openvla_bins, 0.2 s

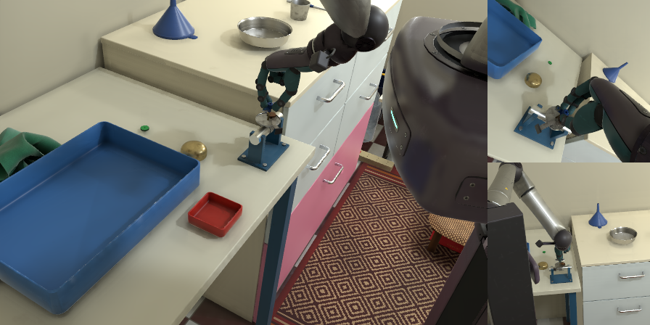R 55 -120 928, -21 72 66, -84 -48 26, 6, tips 16 35 124, 24 57 126, 6 56 125, -10 41 62, -21 39 56. Camera 1373, 7 -79 -61

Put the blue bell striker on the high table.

129 124 124 128 128 128 6 128 128 128 128 128 128 128 128 128 128 128 128 128 128 128
